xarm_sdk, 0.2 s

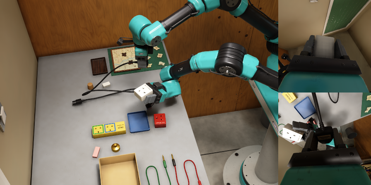R 739 -146 290, 0 -1 -100, -27 -96 1, 46. L 764 -13 210, 79 44 43, -48 87 -1, 55. Camera 904 1068 1386, -8 -68 -73, -99 16 -5
right.set_servo_cartesian([738.8, -146.0, 290.1, 179.3, -0.3, -15.8])
right.set_gripper_position(416)
left.set_servo_cartesian([764.3, -13.3, 210.0, -1.3, 64.8, 27.8])
left.set_gripper_position(495)

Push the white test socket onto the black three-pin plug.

right.set_servo_cartesian([746.0, -128.2, 291.1, 179.3, -0.3, -23.3])
right.set_gripper_position(326)
left.set_servo_cartesian([760.9, -26.7, 197.1, -0.8, 65.3, 24.8])
left.set_gripper_position(406)
